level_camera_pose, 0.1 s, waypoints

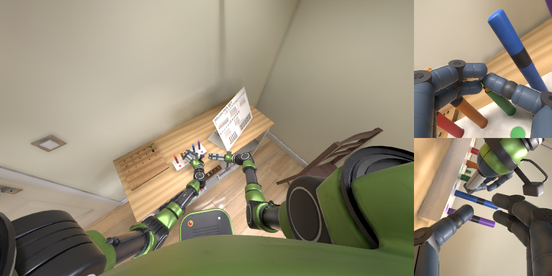R 28 849 400, -99 0 12, -5 -90 -43, 22, tips 0 -20 145, 12 19 147, -12 19 147. L -131 837 436, -59 -1 81, 60 67 44, 0, tips 0 9 129, 12 -4 130, -12 -7 131. Base. Camera 939, 0 84 54, 100 0 0
R507712350401500512495410457022t500500500i500500500m500500500 L467709359441499581560567544000t500500500i500500500m500500500 B500500500

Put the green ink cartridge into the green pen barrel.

R507712350401500512495409458022m500499500 L467709359441499581560567544014t500508501i500488501m500491500
